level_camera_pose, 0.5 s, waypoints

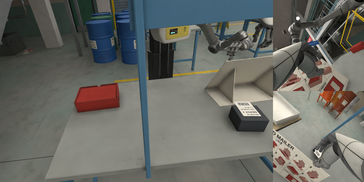R 578 258 774, -3 98 21, 23 21 -95, 38, tips 14 24 134, 25 77 135, 7 78 135, -11 78 131. L 587 416 1010, -61 56 -56, 41 83 38, 34, tips 14 -25 134, 25 -76 135, 7 -76 135, -11 -77 131. Base. Camera 1409, -4 54 84, 100 8 0
R645564443497598521523521405038t500500500i500500500m500500500r500500500 L647604503439556444541583538034t500500500i500500500m500500500r500500500 B500500500

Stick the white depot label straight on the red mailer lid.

R660580445497597525512525404016t501511498i500493499m500494500r500494500 L647604503439556444542583537034m500501500r500499500
